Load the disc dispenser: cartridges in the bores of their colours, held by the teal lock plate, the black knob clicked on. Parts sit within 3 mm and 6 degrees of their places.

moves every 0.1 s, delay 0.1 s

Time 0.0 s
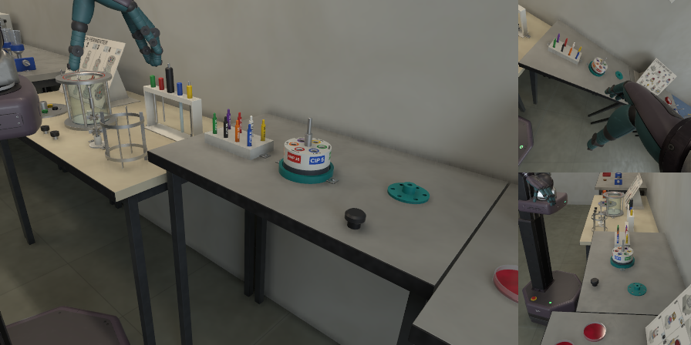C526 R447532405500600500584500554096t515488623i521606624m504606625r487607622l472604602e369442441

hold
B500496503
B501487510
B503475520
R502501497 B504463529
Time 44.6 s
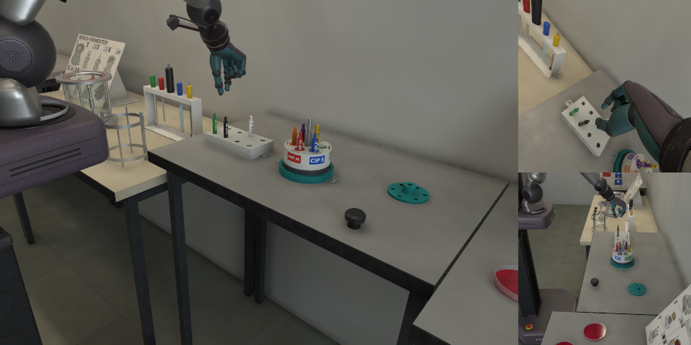C526 R479570510501600503537496593011t515529624i515565625m506544574r490540566l479539560e447454428

R483543514
R493541505
R498534500
R500525499
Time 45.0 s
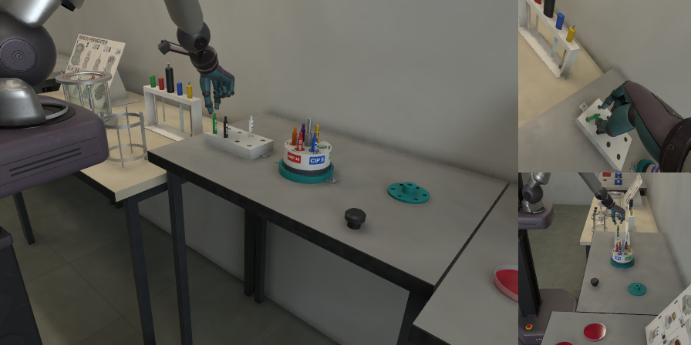C526 R474585514501600503536497593011t515529624i515565625m506544574r490540566l479539560e455462437

R500514499
hold
hold
hold
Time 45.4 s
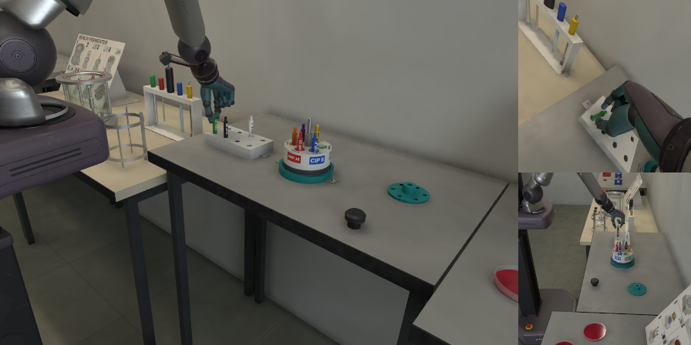C526 R474589514501600503536496593011t515529624i515565625m506544574r490540566l479539560e458465438

hold
hold
hold
R500500498
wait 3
R500501499t499504500i500496500
R500503499
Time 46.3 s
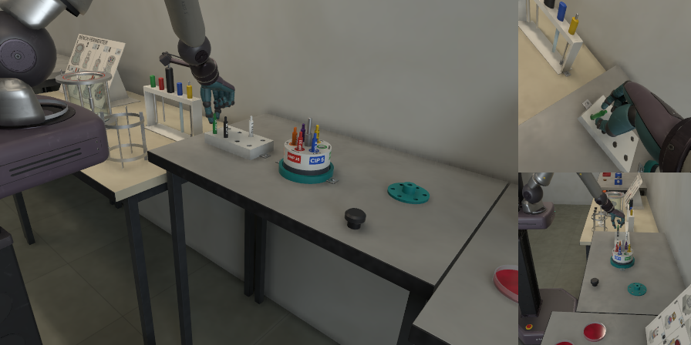C526 R474589514501600503536496593010t515529624i515564625m506544574r490540566l479539560e458465438

Rt500504500i500496500
R500499499t500504500i500495500
R499485499t500504500i500495500
R500471499t500504500i501495500
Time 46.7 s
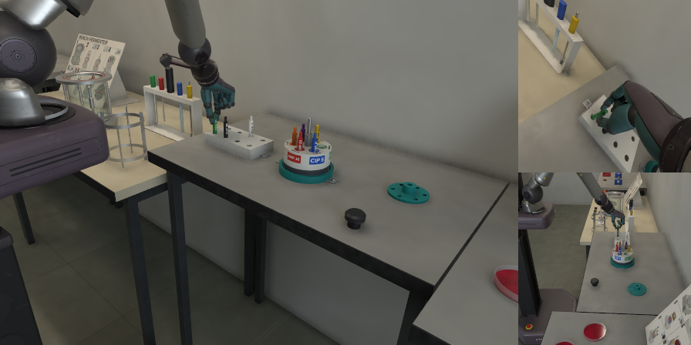C526 R474589514501600503536496593003t515534624i516559626m506544574r490540566l479539560e458465437

R503455497t500501499i500498499
R508447493500499500500t501506498i501494498m500500498r500500498l500500498
R518446486500498500500i501493497m500500497r500500497
R527451478500497500500t501508498l500500497
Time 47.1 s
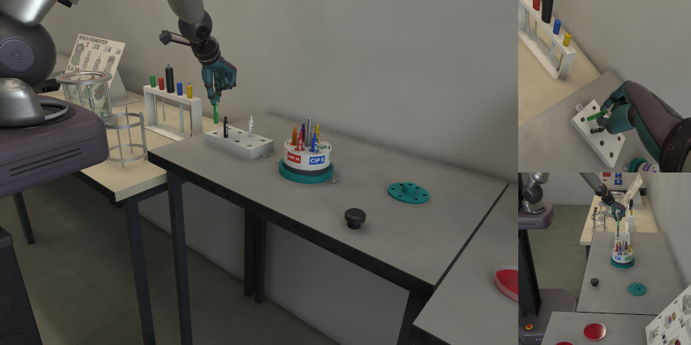C526 R477571512501600504535496593001t515534624i516557625m506544573r490540565l479539558e448455429

R537458471500497500500i501494498m500500497r500500497e494489464
R542464468500496500500m500500497r500500497l501500498e500494466
R544471466m500500497l501501498
R546476465500497500500t501507498m500500497r500500497l501501498
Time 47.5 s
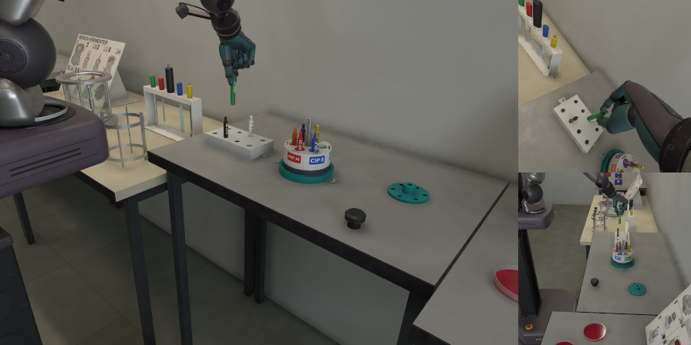C526 R492558502501600503531496595001t515535624i516557625m506544570r490540561l479540556e447452416

R548480463500497500500
R549483463500497500500m500500497r500501498l500500498
R549487462500497500500
R549490462500497500500m500500497r500501498l500501498
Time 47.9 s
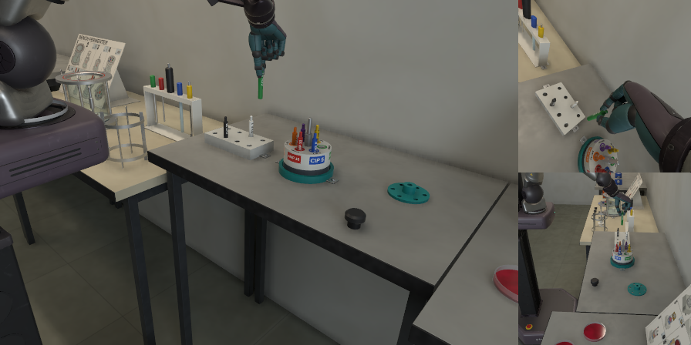C526 R511551489501600504528496596001t515535624i516558625m506544566r490541559l479540553e452454407

R549494461500497500500
R550497462500497500500
R549502462500497500500r499501499
R548508463500497500500
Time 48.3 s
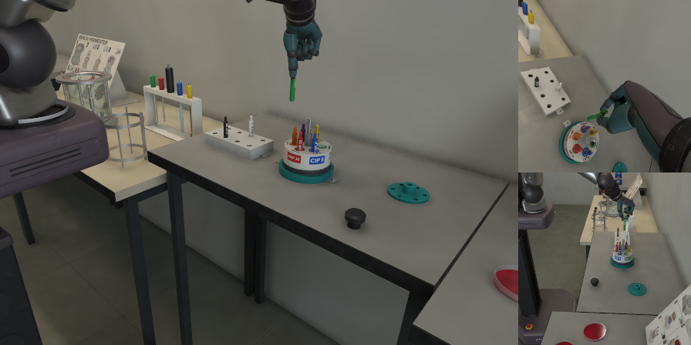C526 R530550476501600504524496597001t515535624i516558625m506545565r490541558l479541552e461460402

R541521468500497500500
R532533474500497500500
R519542485
R507542493
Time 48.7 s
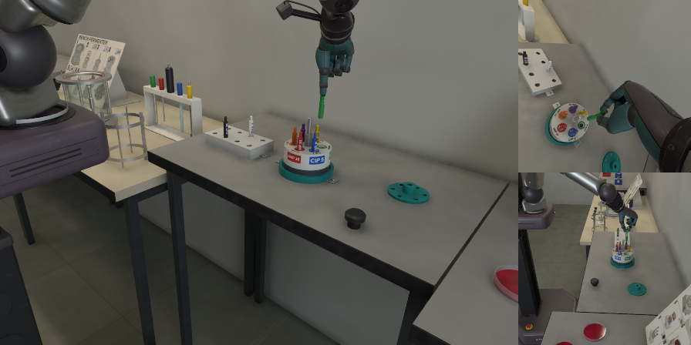C526 R543561467500600504520497598001t515535624i516558625m506544565r490542557l479541552e473471398

R500536499
R498526500
R498515500
hold
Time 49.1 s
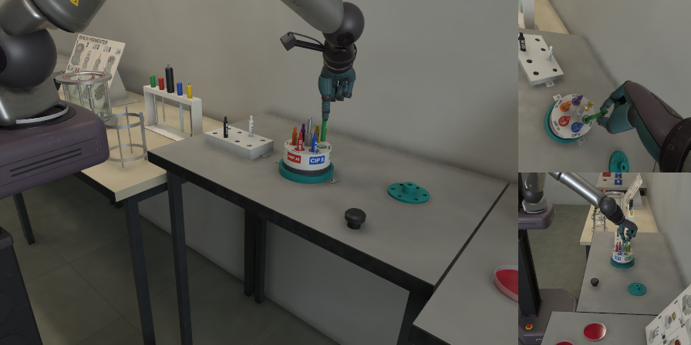C526 R544572467500600504520497598001t515535624i516558625m506544565r490542557l479541552e477476397

hold
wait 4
R498498501
hold
hold
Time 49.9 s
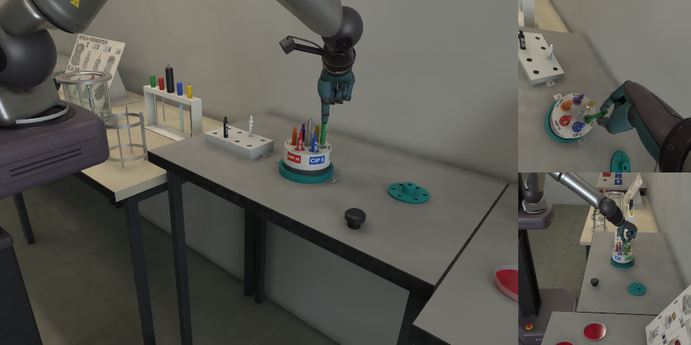C526 R544572467500600503520497598001t515535624i516558625m506544565r490542557l479541552e477476397

hold
hold
R499502500
R499505500
R499509500499500499500
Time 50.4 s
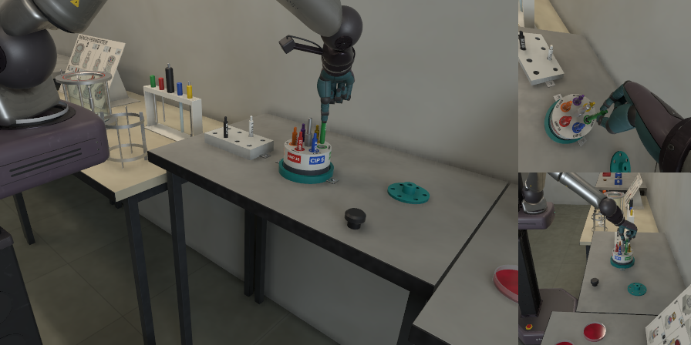C526 R544572467500600504520496598001t515535624i516558625m506544565r490542557l479541552e477476397

R499511500
R499514500
R499517500500500500500
R499518500
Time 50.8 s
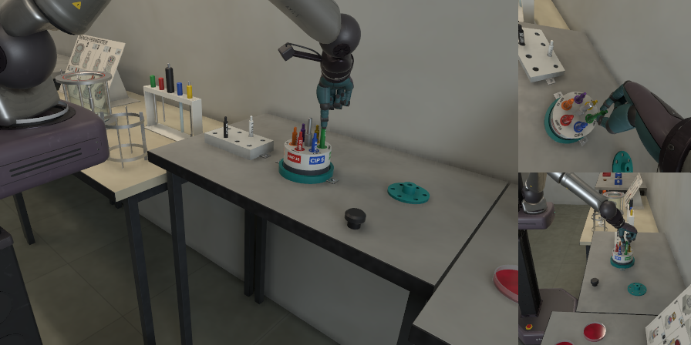C526 R544577467501600503520497598001t515535624i516558625m506544565r490542557l479541552e479479397

R499518500
R499514500
R499510499
hold
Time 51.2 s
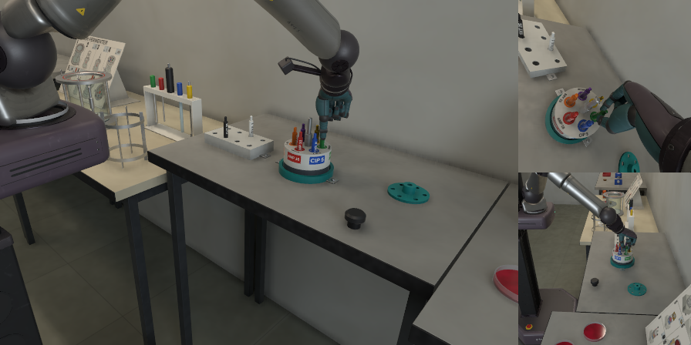C526 R544583467501600503520497598001t515535624i516558625m506544565r490542557l479541552e482482397

hold
hold
R498499500t501504499i500497499
Rt500501500i500499500
R499498500t500498500i500502500
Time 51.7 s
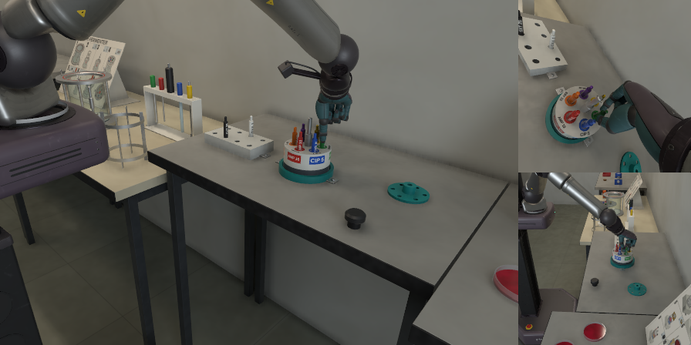C526 R544584467501600503520497598002t515535624i516558625m506544565r490542557l479541552e482482397

R499495500t500496500i500504500
R499485500
R499472499500501500500m500500501
R503459497500504500500i499502500m500501503r500500502l500498502
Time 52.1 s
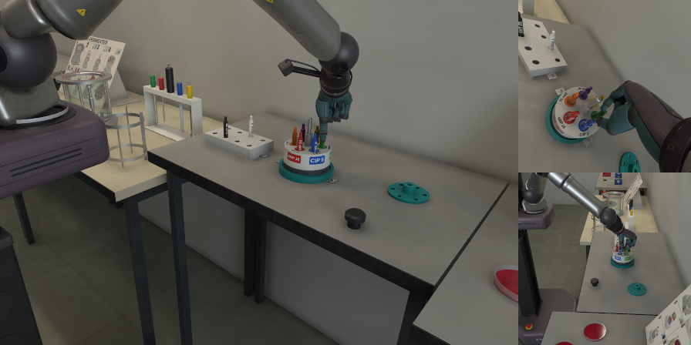C526 R544580467501600503521497598007t515531624i516562625m506544565r490542557l479541552e480480397

R509454493500507500500t500495500i499506500m500501504r500499506l501498503
R523465485500512500500t500488500i499512500m500501504l501498505
R536482477500516500500t500489500m500498505l500499504
R545500472500518500500m500498504r500500502l500500503
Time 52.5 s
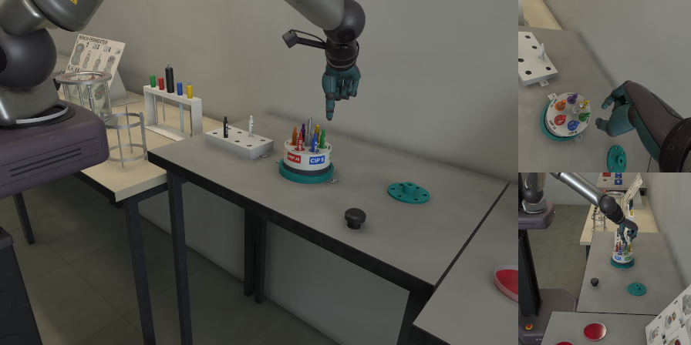C526 R549567464501600502531497595019t515524624i515570625m506545569r490541563l479539556e476474398

R547511471501518500500m500499504r500500502l500500502
R545520472501518500500r500500502
R544525472500518499500m500500502l501500502
R542529474500518499500r500499501
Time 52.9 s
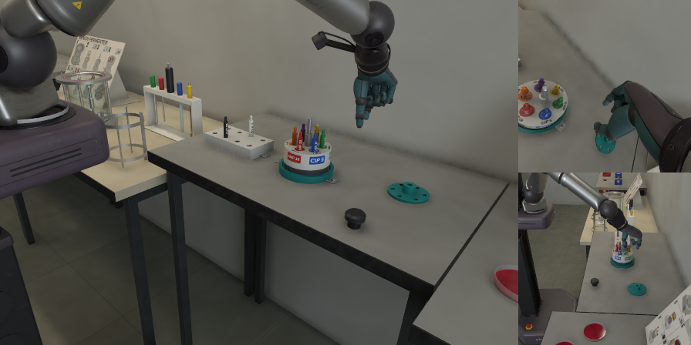C526 R567572454501600503552497585025t515519624i515574625m506544573r490541565l478539559e482483399

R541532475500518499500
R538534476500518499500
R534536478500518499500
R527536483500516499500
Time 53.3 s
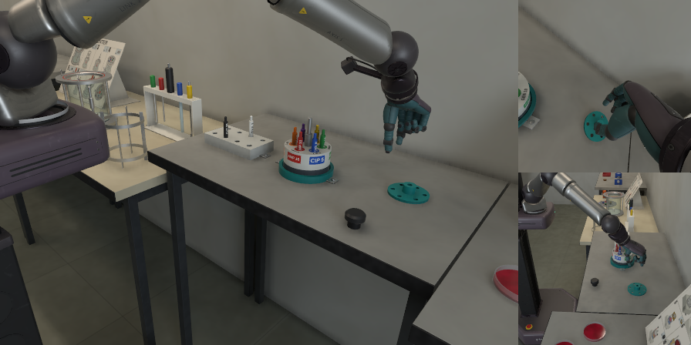C526 R583584446502600503570497571025t515519624i515575625m506543574r490540566l479539560e489496402

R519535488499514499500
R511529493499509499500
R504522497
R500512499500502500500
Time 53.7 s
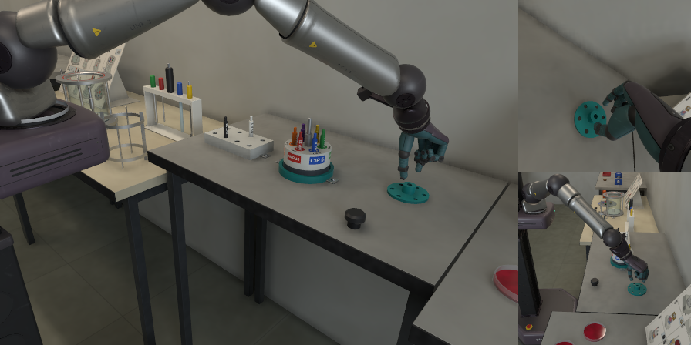C526 R590596442503600502580497560025t515519624i515575625m506543574r490540566l479539560e492505405

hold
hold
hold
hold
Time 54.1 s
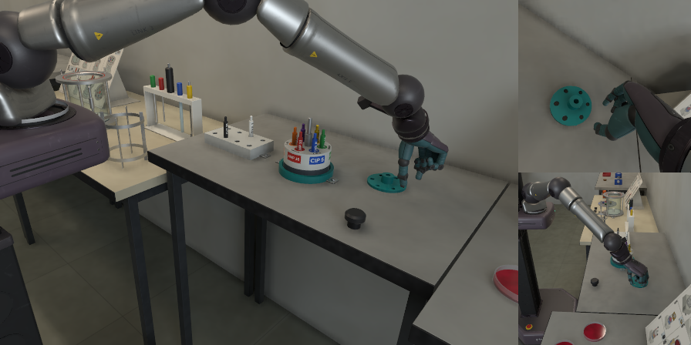C526 R590599442502600502581497559025t515519624i515575625m506543574r490540566l479539560e493506406

hold
R494492506
R488485514
R482478524
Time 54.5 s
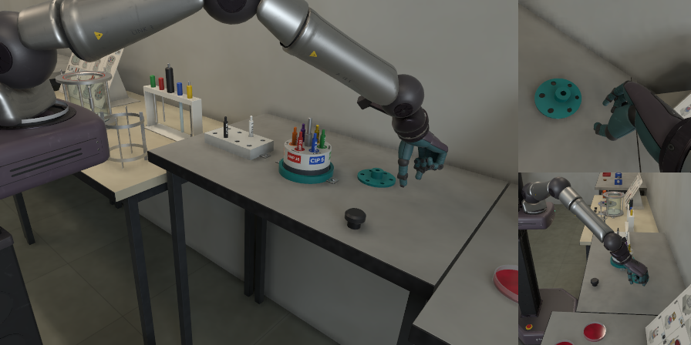C526 R590597443502600502581497559025t515519624i515575625m506543574r490540566l479539560e492502406

R480480528500501500500
R483494524
R488510516500501500500
R493519507
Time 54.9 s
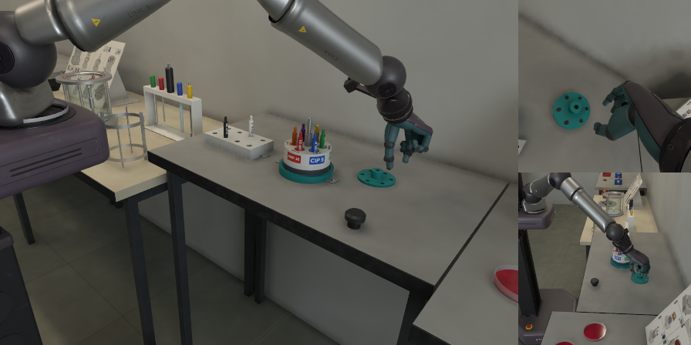C526 R583593451503600502581497558025t515519624i515575625m506543574r490540566l479539560e489496411

R497517503
R498510500
hold
hold
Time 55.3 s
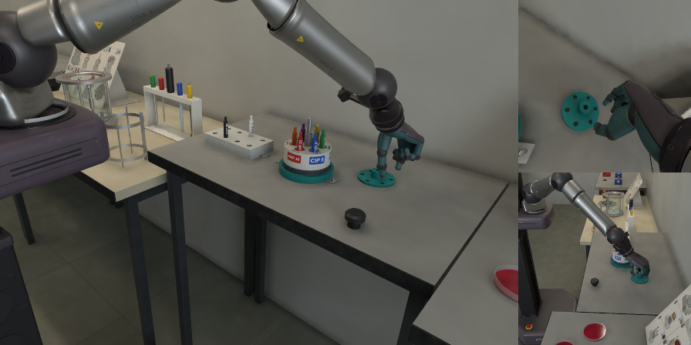C526 R582599453503600502582497558025t515519624i515575625m506543574r490540566l479539560e490498411

hold
R498489501500501500500
R497479504
R491475512500502499500
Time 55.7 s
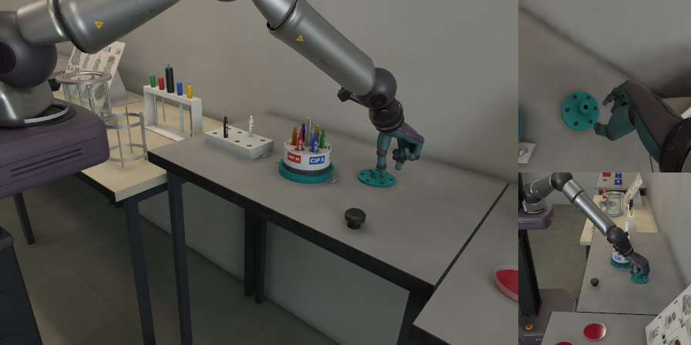C526 R582596453502600502582497557025t515519624i515575625m506543574r490540566l479539560e489496411

R486482519500503500500
R486498519
R490513514500502500500
R494521506
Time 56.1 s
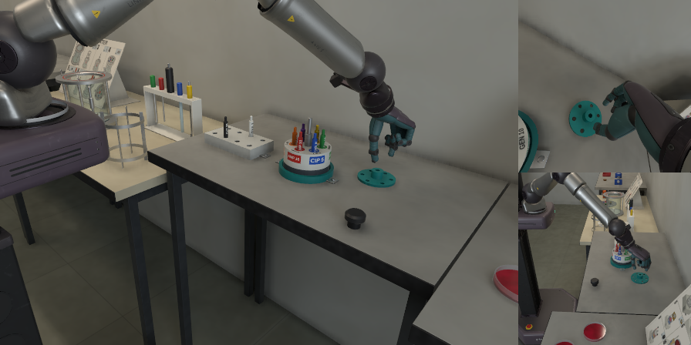C526 R578594459503600502584497555025t515519624i515575625m506543574r490540566l479539560e487492416

R497518502
R498510501
R499504500
hold
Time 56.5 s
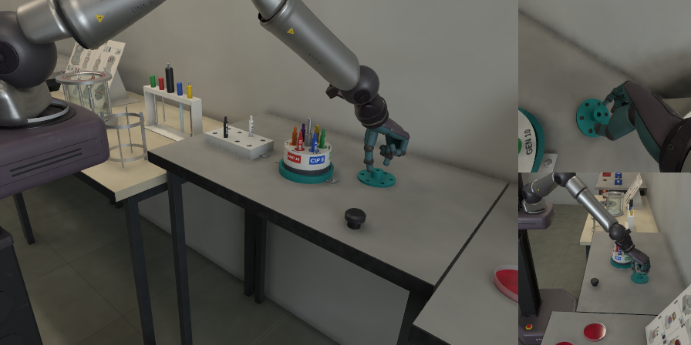C526 R577599460503600502584497554025t515519624i515575625m506543574r490540566l479539560e488495416

hold
hold
R499504500
R499510500t500505500i500495500
R499512500
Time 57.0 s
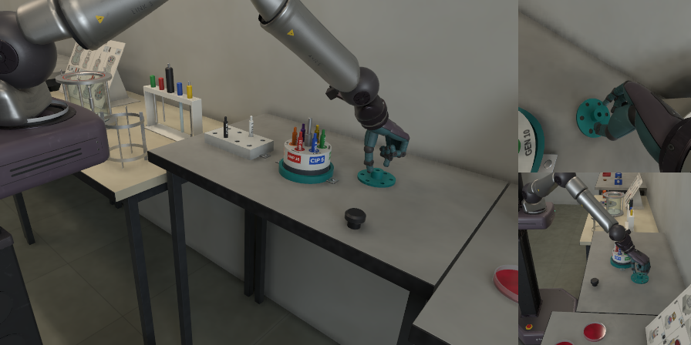C526 R577601460503600502584497554022t515521624i515572625m506543574r490540566l479539560e489496416

R499509500i500495500
Rt500504500i500495500
R499501500i500495500
Rt500503500i500494500
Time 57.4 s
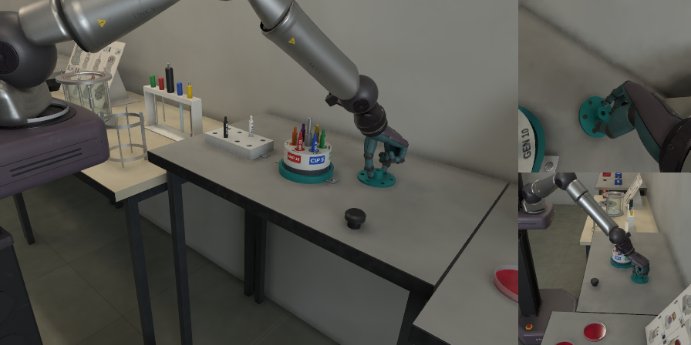C526 R577603460503600502584497554015t515525624i515567626m506543574r490540566l479539560e489498416

R498497500t500504500i500494500
R496486500t500502500i500497499
R493472501500499500500t501508498i502491497m500500498r500501499l500500498
R486457503500497500500t501515496i502486495m500500497r500500497
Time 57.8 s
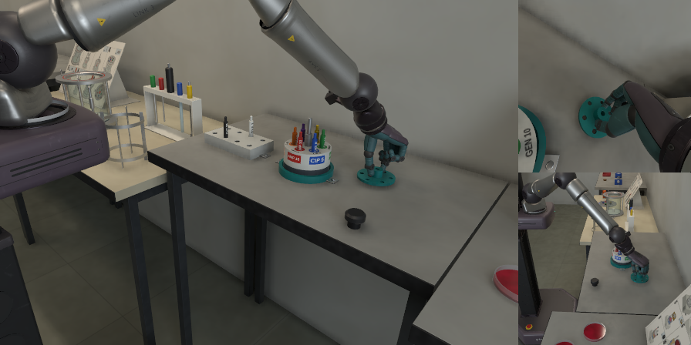C526 R576599460503600502584497555013t515526625i515565625m506543574r490540566l479539560e488494416

R477449505500496500500t501518495i502484495l501500497
R469446507500495500500t502518495i502484495m500500497r500500497
R464448508500495500500m500500497r500500497l501501497
R460451509500494500500m500500497
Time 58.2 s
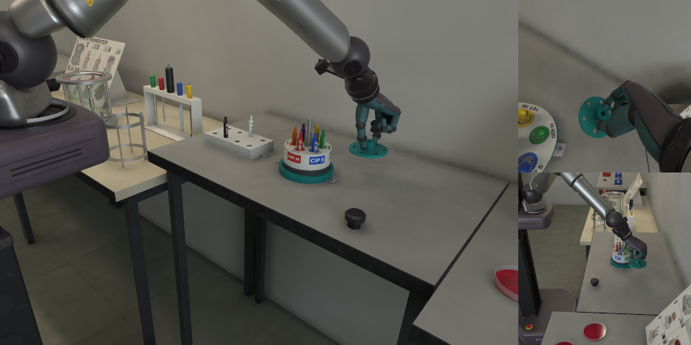C526 R567581462503600502581496559012t515527624i515564625m506544570r490540562l479539556e479478414

R458453510500494500500m500500497r500500497l500500498
R455455511500494500500m500500497r500501497l500500498
R454457512500495501500
R451462512500495501500m500500497r500501497l500501498e458466503
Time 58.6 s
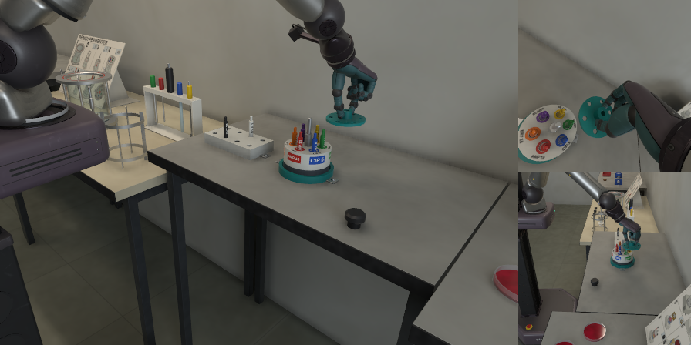C526 R551564465503600503576496565012t515527624i515564625m506544566r490541559l479540554e465463412

R451470512500495501500
R460492509500496500500
R474514505500497500500m500501498r500501499l500501499
R488526502
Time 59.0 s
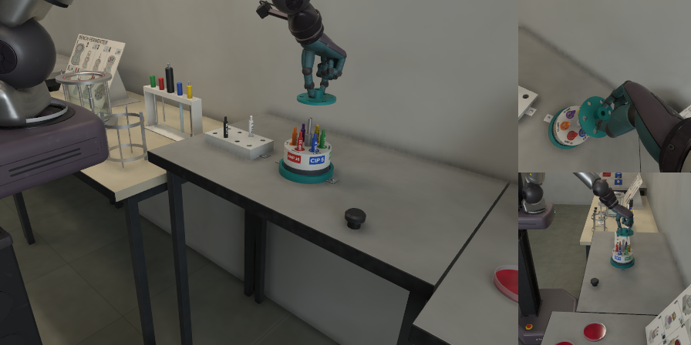C526 R535561468503600503572496569012t515527624i515564625m506544563r490542557l478541552e455456411

R496524500500499501500
R498514500r499501499l500501499
R499505499
hold
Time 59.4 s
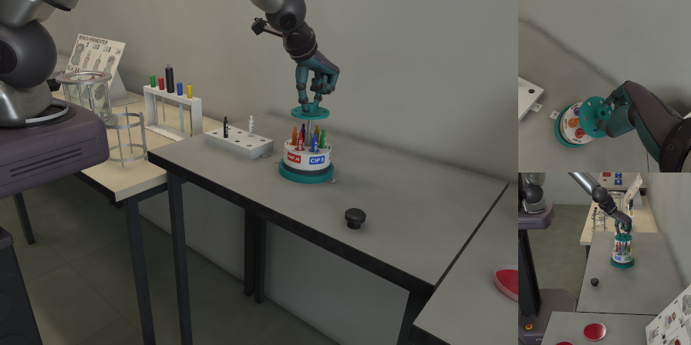C526 R535566469502600502572497569012t515527624i515564625m506545563r490542556l478542551e459458410

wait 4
R499500499
hold
hold
hold
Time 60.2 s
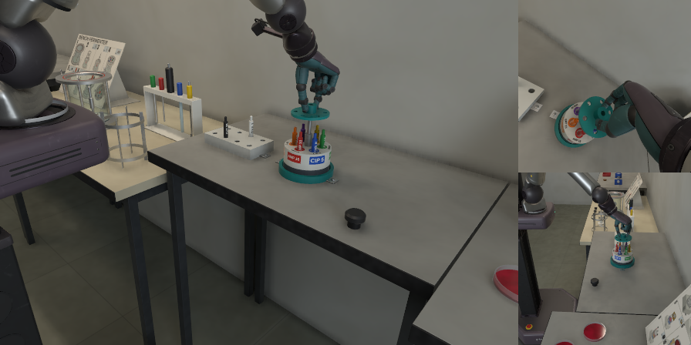C526 R535566468502600502572497569012t515527624i515564625m506545563r490542556l478542551e459458410

R500500500500504501500
R500501501499508502500
R500502501499507501500
R499503501
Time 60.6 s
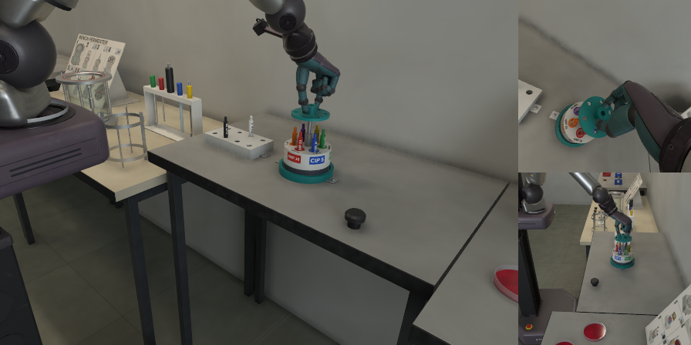C526 R535567469501600502577498564012t515527624i515564625m506545563r490542556l478542551e458458415

R499506499500501500500
R499509499
R499513499
R499515499
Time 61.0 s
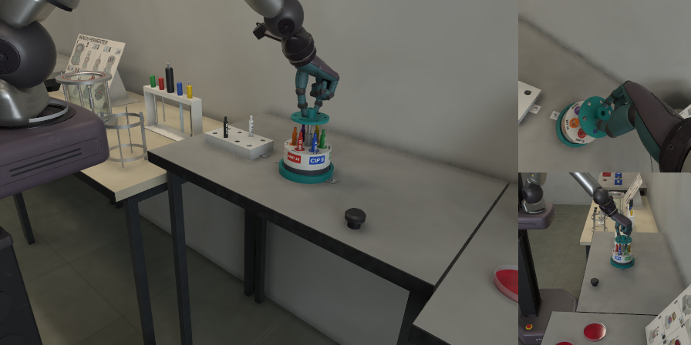C526 R535570469501600502577499564012t515527624i515564625m506545563r490542556l478542551e460459415

R499515499
R499514500
R499512500
R499510499
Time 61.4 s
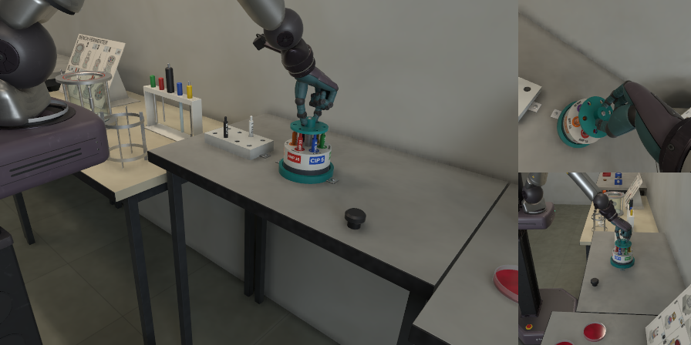C526 R535576469501600502577499564012t515527624i515564625m506545563r490542556l478542551e463462414

R499508499
R499505499
R499503500
hold
